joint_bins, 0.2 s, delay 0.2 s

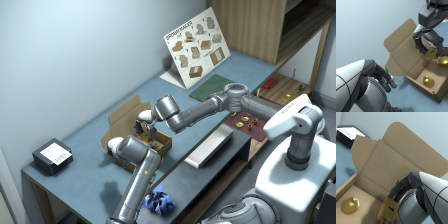R joints 72 32 -61 105 42 -96 81, 689 -18 113, 2 -1 -100, 100 -5 2, 44, tips 13 19 134, 26 80 136, 7 80 136, -11 47 60. L joints 51 56 -35 130 48 -84 52, 629 186 172, 16 -5 -99, -94 30 -17, 40, tips 14 -22 134, 26 -79 135, 7 -79 135, -11 -43 71. Torso joints 621. Base. Camera -194 887 1289, 49 -59 -64, -78 -63 -2

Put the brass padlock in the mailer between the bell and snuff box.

116 122 122 120 114 138 126 73 128 128 128 128 128 128 128 128 128 128 128 128 128 128 128 128 128 128 128 99 128 128 128 128 128 128 128 128 128 128 128 128 128 128 128 128
